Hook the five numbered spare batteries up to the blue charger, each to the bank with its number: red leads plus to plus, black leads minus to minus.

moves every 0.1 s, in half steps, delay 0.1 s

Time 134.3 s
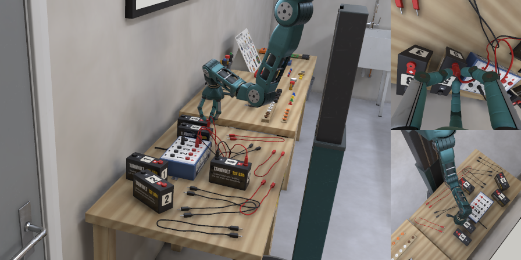C523 R526685722497600495460494409022t500482652i517510652m483510652e571636666

hold
R502500501t500499501
hold
Rt500503500i497498500m504498500
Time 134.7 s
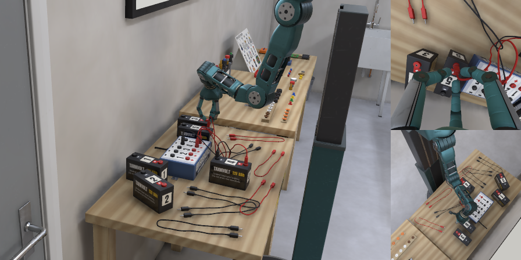C523 R526684722500600500458500409023t500481652i517510652m483510652e570636665

Rt500505500i496498500
Rt500505500m504498500
Rt500505500i496498500m504497500
Rt500505500i496498500m504498500
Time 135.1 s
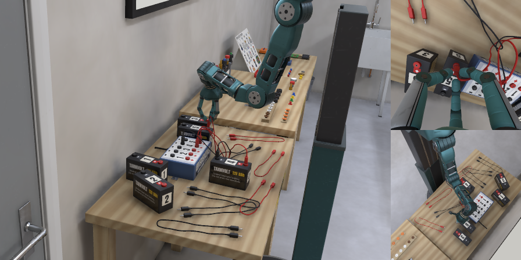C523 R526684721500600500458500409014t500485653i514508652m487508652e570636665

Rt500505500i496498500m504497500
Rt500505500i496497500m505497500
Rt500505500i495497500
R500502500t500505500i495497500m505497500
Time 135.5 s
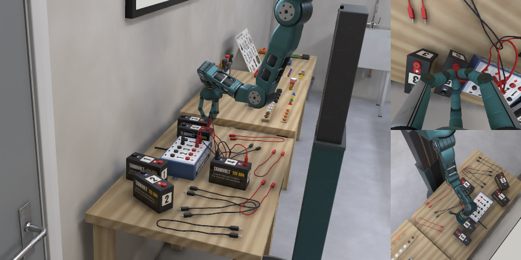C523 R526684722500600500458500409004t500491653i510506653m491505653e570636665

R500508500t500505500i495497500m505497500
R500514500t500506499i494496499m506497499
R500518500t500503499i496498498m504498498
R501522498t500507496i491495495m509495495
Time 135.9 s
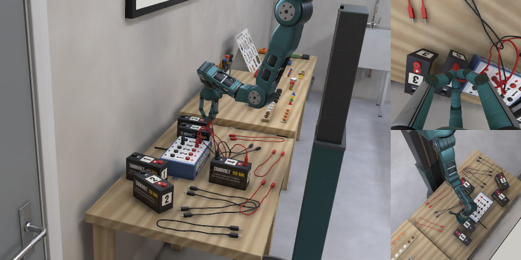C523 R526684722500600501458500409000t500494654i508505654m492504654e570636666

R501524498t500511494i486492492m514492492
R501526498t500512494i485491491m515491491
R501524498
R503524499
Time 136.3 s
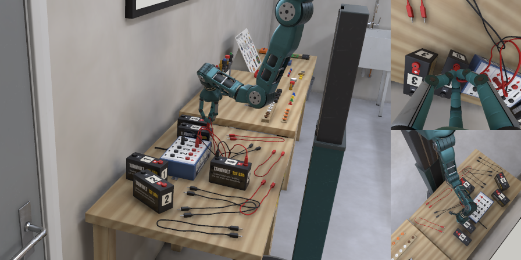C523 R526686722499600501458500409000t500495653i508505654m493504653e570636666

R503526499
R503528499
R502530501
hold
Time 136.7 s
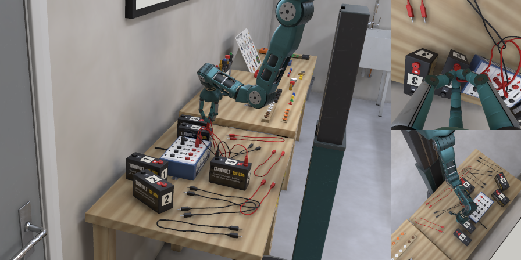C523 R526686722499600501458500409000t500495653i508504653m493504653e570636666

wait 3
Ri486492492
R497504503498500499500t500509495i488493493m513493493
R499504502t500499498i497498497m503498497
Rt500488499i507504499m493504499
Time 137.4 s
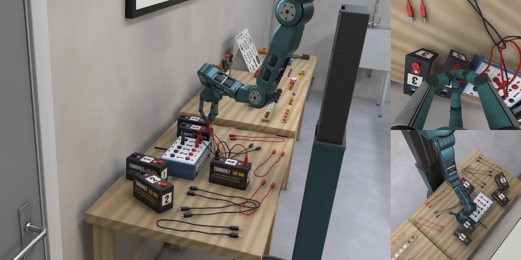C523 R526686722499600500458500409000t500495653i508504653m493504653e570636666

R503504499t500484499i510506499m489506499
R503498497t500486500i512507500m488507500
R501490498i510506501m492505501
R500474500t500498501i504502501m497502501
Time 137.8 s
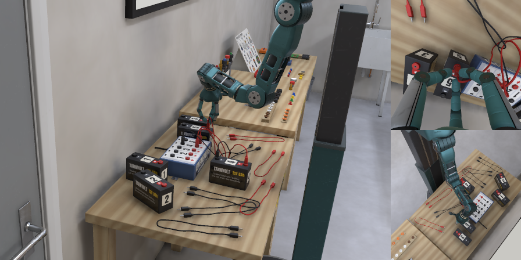C523 R526686722499600500458499409020t500481652i516509652m485509652e570636666

R499458502i500500501
R499440502i498499500
R500422500
R501430498
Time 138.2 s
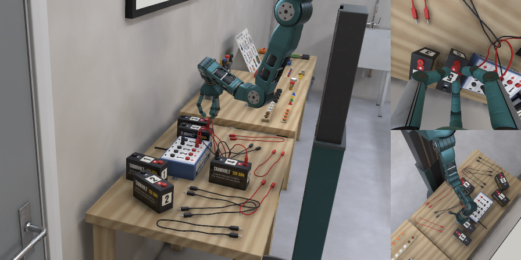C523 R526676722499600500458500409027t500479653i519511653m481511653e569635667

R500464500
R500492500
hold
hold
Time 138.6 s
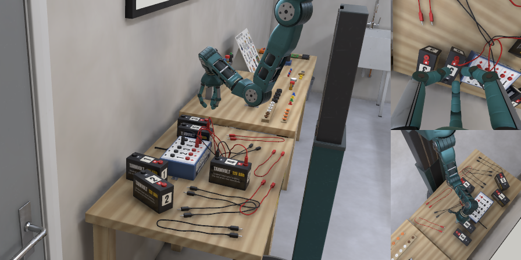C523 R526669722499600500458500409026t500479653i519511653m481511653e567635668

R523500508509504500500
R549500517520508498500
R579496524529516493500
R595490528534524487500
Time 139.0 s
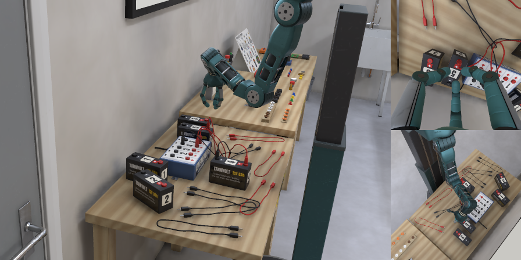C523 R532669725500600509454508411026t500479653i519511653m481511653e573637664

R602486531538532477500
R595490533541536472500
R587518525540532469500
R579552515536524472500
